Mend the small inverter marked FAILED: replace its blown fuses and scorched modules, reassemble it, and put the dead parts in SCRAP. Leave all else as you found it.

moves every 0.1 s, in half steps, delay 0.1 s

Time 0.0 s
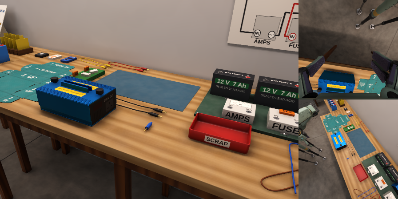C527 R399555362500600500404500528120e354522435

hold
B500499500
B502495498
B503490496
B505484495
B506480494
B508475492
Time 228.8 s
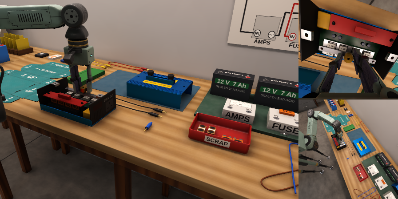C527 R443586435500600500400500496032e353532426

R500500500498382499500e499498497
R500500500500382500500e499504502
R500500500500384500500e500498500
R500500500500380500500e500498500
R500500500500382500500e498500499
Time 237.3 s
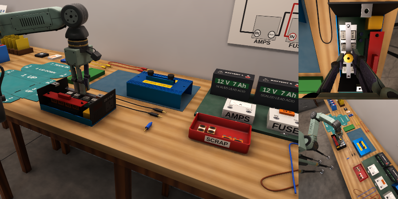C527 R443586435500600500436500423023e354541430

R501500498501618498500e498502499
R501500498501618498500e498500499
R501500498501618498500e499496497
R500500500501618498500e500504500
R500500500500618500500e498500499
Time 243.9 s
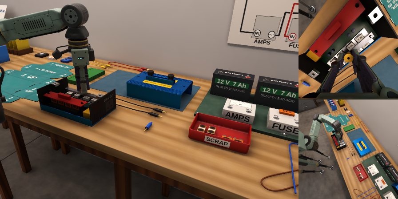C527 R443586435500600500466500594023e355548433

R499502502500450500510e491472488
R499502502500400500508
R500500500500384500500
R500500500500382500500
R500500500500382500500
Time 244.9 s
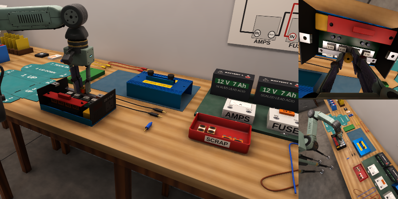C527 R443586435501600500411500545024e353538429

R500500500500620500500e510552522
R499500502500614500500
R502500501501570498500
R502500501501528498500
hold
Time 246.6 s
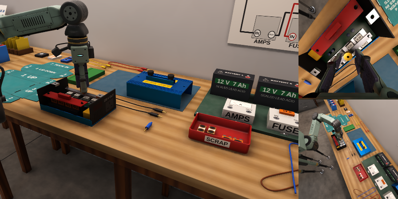C527 R443580435500600500465500594038e355541431

R548438518500428500500e543424498
R575464527500410500500e569440514
R597486536500402500500e590452525
R608498538500402500500e603478535
R611500540501400498500e607492535
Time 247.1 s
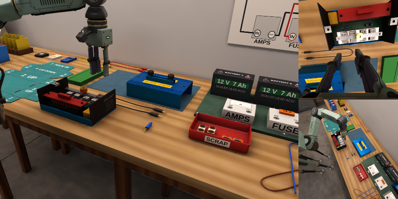C527 R464571442499600500407500538038e376526435

R613502541501402498500e610506535
R610502539501404498500e610502523
R611502540501402498500e611504514
R613502541503402499500e616514510
R605504539503408499500
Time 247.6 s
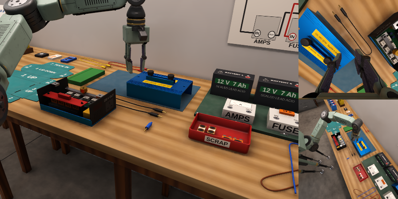C527 R495570453499600499415499448038e408527440

R598504535501412498500
R578502529501430498500
R551504520503454499500
R528502512503476499500
hold
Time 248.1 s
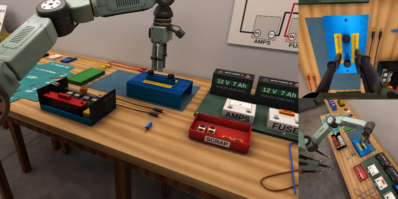C527 R514571459499600500455499411038e428527437

R500502500501500498500
hold
hold
R502522501
R502542501
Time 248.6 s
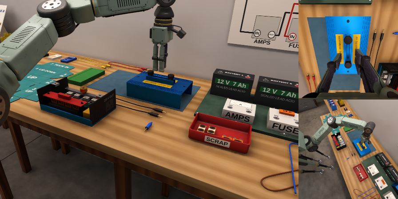C527 R514572459500600500455500411038e427528437

R499548502
R499542502
R500532500
R500522500
R500510500
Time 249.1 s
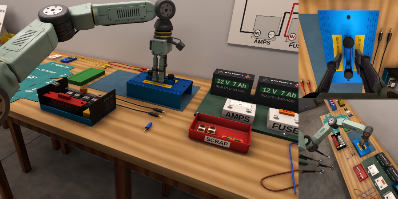C527 R514583459500600500455500411038e426532440

hold
R501500498500500500462
hold
hold
hold
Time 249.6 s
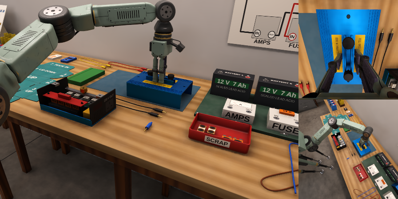C527 R514583459500600500455500410027e426532440

hold
hold
hold
hold
hold
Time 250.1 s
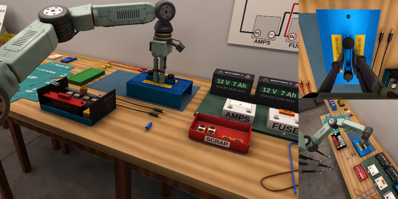C527 R514583459500600500455500410022e426532440

hold
R500472500
R498442499
R495412497
R483398494
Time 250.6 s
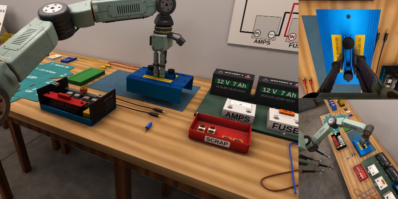C527 R514575459500600500455500411021e427530438

R451416477
R417448463e415474504
R400474457e396496513
R396490455
R393498453
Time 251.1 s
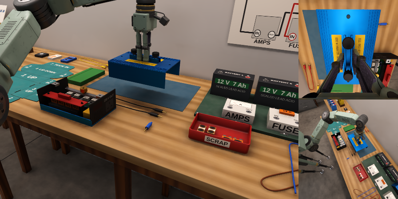C527 R492559450501600501455501411021e405522438

R390498449
R394498451
R391500452
R391500452
R395500452
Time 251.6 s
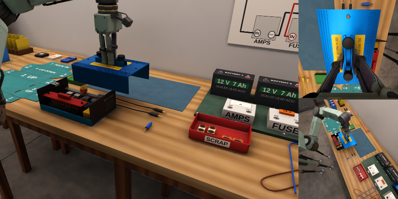C527 R462559437501600501455501411021e375522433

R397500453
R405498456
R427498467e432506458
R453498478e454498465
R475500487e477498481
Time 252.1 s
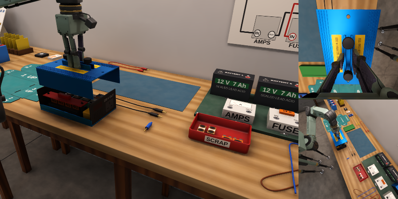C527 R440559427500600500455500410021e354525423

R492498498
hold
R500498500
R498500499
R498512499
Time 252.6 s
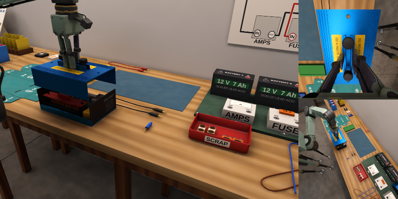C527 R439560427500600500455500411021e353525422

R501524498
R501524498
R500518500
hold
R500500500
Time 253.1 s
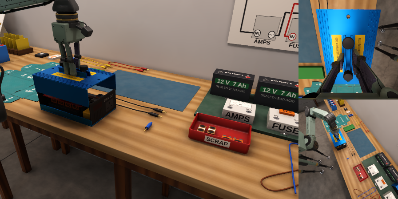C527 R439565427500600500455500411021e352528423

hold
hold
R500520500
R500542500
R500550500
R500544500
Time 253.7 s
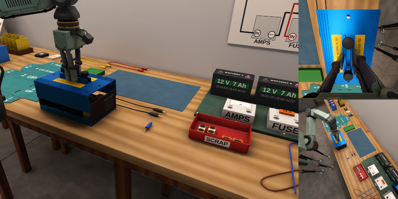C527 R439573427500600500455500411021e351531424

R500532500
R498520499
R498508499
hold
hold
R500504500500500500514
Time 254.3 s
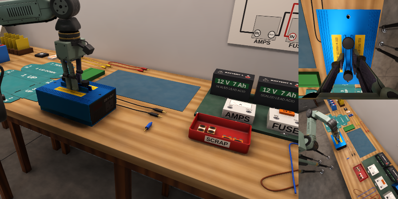C527 R439579427500600500455500410021e350534425

hold
hold
hold
R500500500
hold
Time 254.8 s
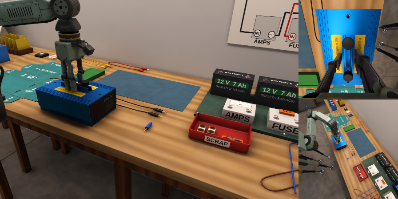C527 R439579427500600500455500410036e350534425

R500484500
R500458500
R509438496
R523430489
R538442481
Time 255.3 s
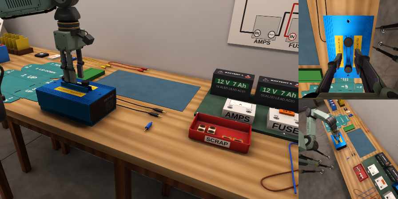C527 R441567426500600500456500410036e353528424

R547472477
R539494482
R518502490
hold
R500500500
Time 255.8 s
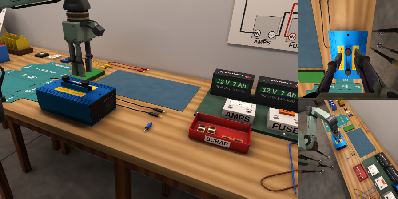C527 R448563422500600500456500410036e361523426

hold
R500510500
R499528502
R501538503
R502538501
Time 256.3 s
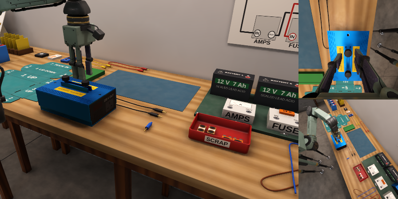C527 R449568422500600500455500410036e360525427

R500532500
R500522500
R500514500e497498498
R500506500
hold
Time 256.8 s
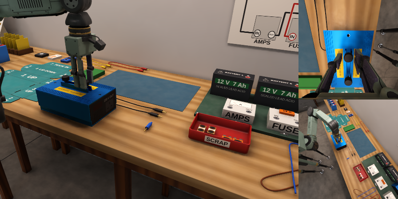C527 R449574422500600500455500410036e359526428

hold
R500500500500500500464
hold
hold
hold
hold
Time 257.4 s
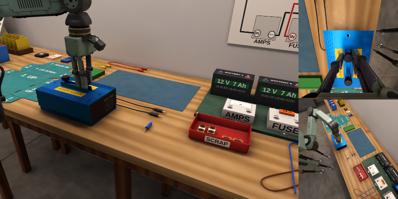C527 R449574422500600500455500410024e359526428

hold
hold
hold
hold
hold
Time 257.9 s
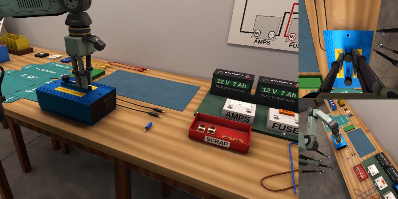C527 R449574422500600500455500410023e359526428

R500474500500496500500
R503454499500486500500e509482494
R509464494500454500500e514486499
R514484492500420500500e521494508
R520496491500402500500e524500515
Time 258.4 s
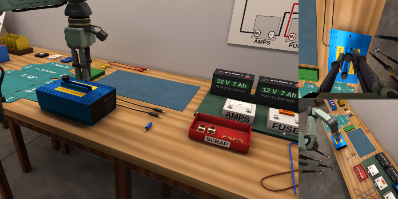C527 R450567421500600500489500401023e362523427

R520500491500400500500e522500514
R520502491500400500500e522502514
R520502491500398500500e518498509
R519504493500398500500e520500510
R517504492500396500500e518500509
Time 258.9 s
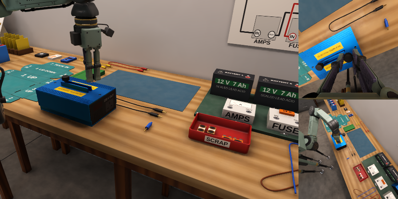C527 R456567419500600500574501433023e368523431

R517504492501398498500e517504510
R517504492501398498500e518508513
R514506492500398500500e518506513
R513510494500398500500e513500506
R510512495500396500500e508498502
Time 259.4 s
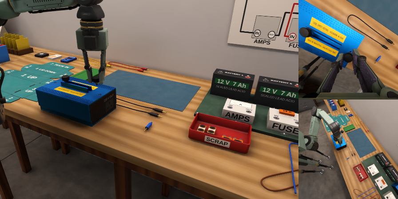C527 R460569417500600500597500523023e373524433

R508512495500400500500e506498501
R507512497501410498500e501494498
R504512498501426498500e497484489
R500508500498454499500
R500502500
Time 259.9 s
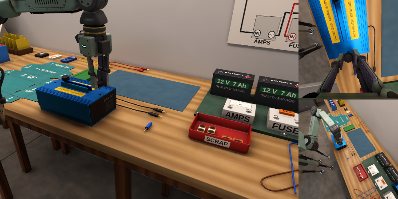C527 R461572416500600500556500583023e373521432

R502498501500498500500
hold
R500502500
R500514500
R500526500
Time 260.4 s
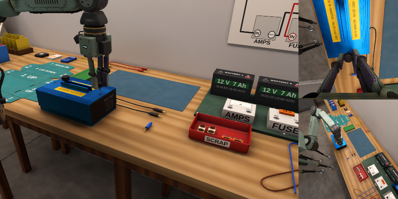C527 R461573416500600500556500583023e373521432

R500526500
R500520500
R500510500
hold
hold
R500504500500548500500
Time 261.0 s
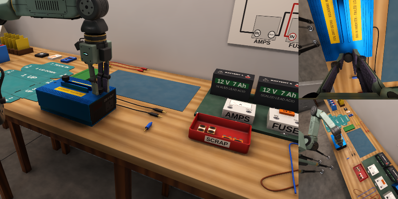C527 R461577416500600500556500583023e373523432

R500504500500596500500e512558533
R500504500500614500500
R500504500500616500500
R500504500500618500500e512538519
R500504500500618500500e503514507
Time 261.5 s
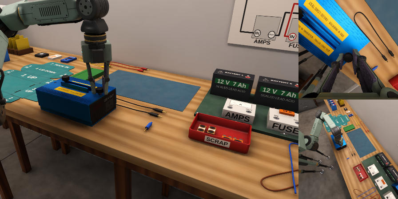C527 R461577416500600500600500509023e377536440

R500504500500618500500e501506503
R500504500499618502500e502502501
R500504500499616502500e498498499
R498504499500616500500e500504500
R498504499500618500500e499506502
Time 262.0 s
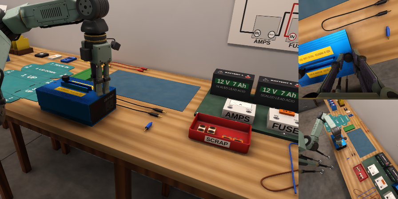C527 R461577416500600500555500416023e377537440

R498504499501620503500e500498500
R498504499501618503500e500496500
R498504499500616500500e502504501
R498504499500616500500e501500498
R498504499501614503500e498496499
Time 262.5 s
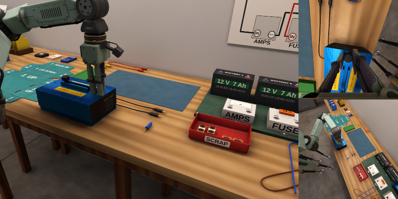C527 R462577416500600500450500413023e377537440

R498504499501616503500e501504503
R497504501500616500500e500504500
R499504502499616502500e497496498
R499504502501618503500e500498500
R499504502502618501500e502504501
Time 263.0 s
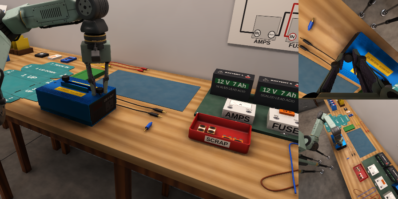C527 R462577416500600500400500504023e377537440

R499504502502614501500e500500500
R499504502502616501500e501496498
R499504502502616501500e503504502
R499504502502616501500e506514506
R499504502502606501500e506514506
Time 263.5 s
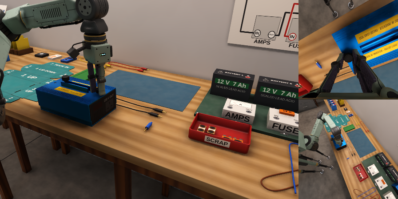C527 R461578416500600500458500591023e377538441

R500504500502566501500
R500504500502524501500
R500504500502506501500
hold
R499504502502492501510e496488495
